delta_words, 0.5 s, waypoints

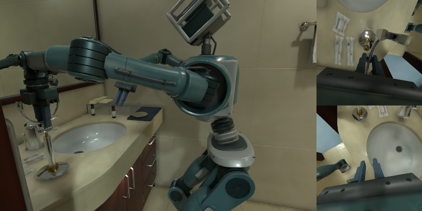R -205 208 883, -36 86 -36, -82 -12 56, 22. L -397 205 578, 0 100 0, 96 0 -29, 18. Base. Camera 406, 0 25 97, 100 2 0

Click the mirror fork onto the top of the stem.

R right 11 down 36 away 86 tipaway 8 ccw 4 tipright 5 L left 9 down 18 away 14 tipaway 0 close 18 B500500500
